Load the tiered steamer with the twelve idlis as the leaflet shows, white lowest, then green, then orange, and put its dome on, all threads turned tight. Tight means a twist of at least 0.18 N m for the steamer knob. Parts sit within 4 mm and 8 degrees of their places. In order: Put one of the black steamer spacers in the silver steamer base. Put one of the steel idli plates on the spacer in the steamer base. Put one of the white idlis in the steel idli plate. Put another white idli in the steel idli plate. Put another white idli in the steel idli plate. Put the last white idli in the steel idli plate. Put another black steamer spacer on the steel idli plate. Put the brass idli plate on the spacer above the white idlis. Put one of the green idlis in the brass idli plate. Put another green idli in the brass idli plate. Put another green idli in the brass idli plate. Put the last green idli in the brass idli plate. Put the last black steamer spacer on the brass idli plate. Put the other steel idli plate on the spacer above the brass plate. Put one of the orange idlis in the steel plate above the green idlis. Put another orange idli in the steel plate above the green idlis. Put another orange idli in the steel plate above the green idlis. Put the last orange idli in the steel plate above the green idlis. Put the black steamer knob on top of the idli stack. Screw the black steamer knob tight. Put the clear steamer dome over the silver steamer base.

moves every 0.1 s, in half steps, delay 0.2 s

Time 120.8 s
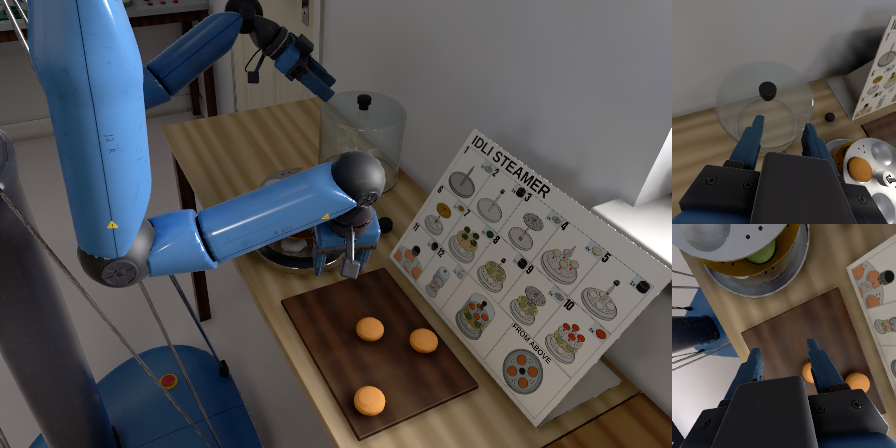C539 R511662416493596528598500522059e439618382 L504628523576565496496500400052e399618481

R543538454498492499500
R529526468498496499500
R515512483498498499500
R504504495
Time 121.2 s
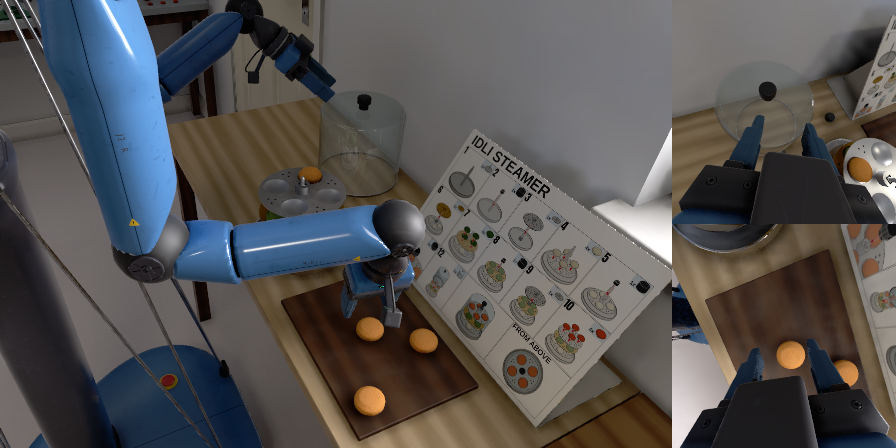C539 R521671406491596527596500528059e446618383 L504628523576565496496500400052e399618481

hold
hold
R500516500
R499534502499500497500
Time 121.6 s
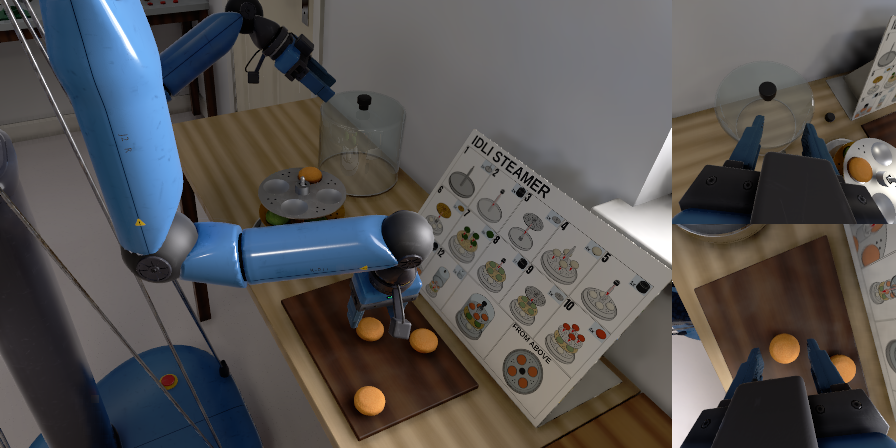C539 R523673404491596527596500529059e448618383 L504628523576565496496500400052e399618481

R497538501
R497532501
R497518501
hold
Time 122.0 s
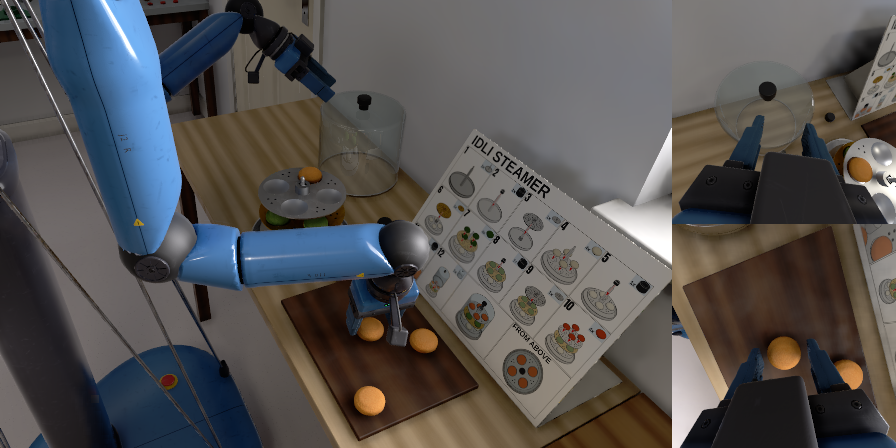C539 R523679404492596526596500529059e447618383 L504628523576565496496500400052e399618481

hold
R501500498500500500479
hold
R500498500
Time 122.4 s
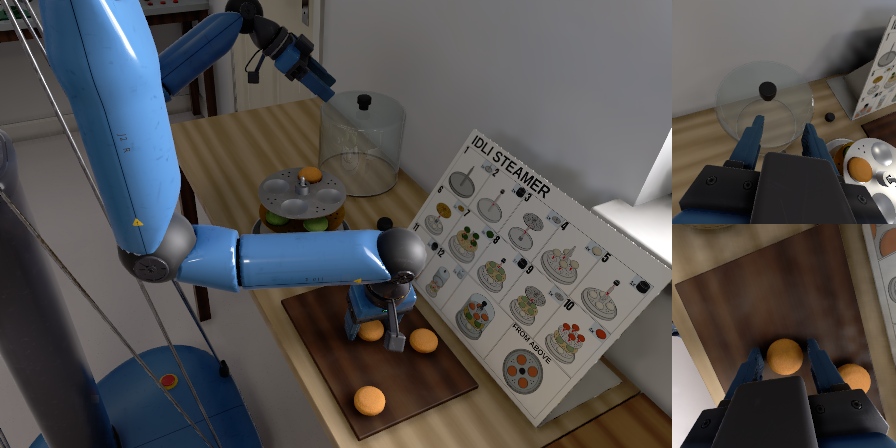C539 R522681404493596526596499529059e447618383 L504628523576565496496500400052e399618481

hold
hold
R500500500
R500496500
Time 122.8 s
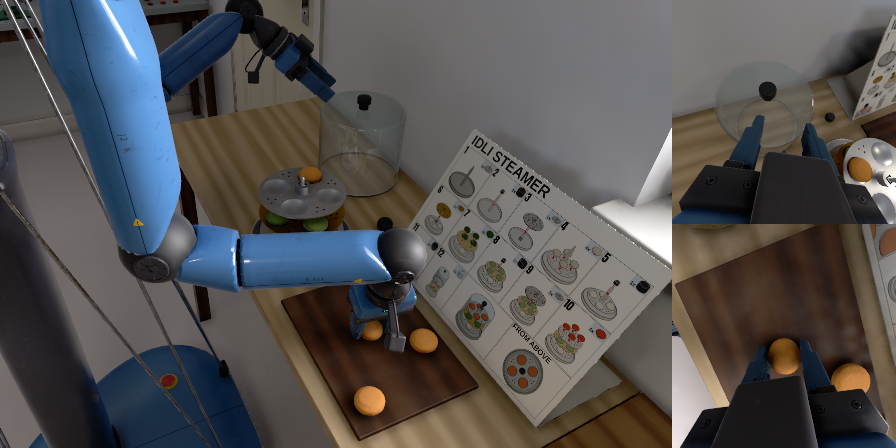C539 R522681404493596526596499529040e447618383 L504628523576565496496500400052e399618481

R498474504
R496450509501498498500
R482432527502496496500
R470424548503494495500
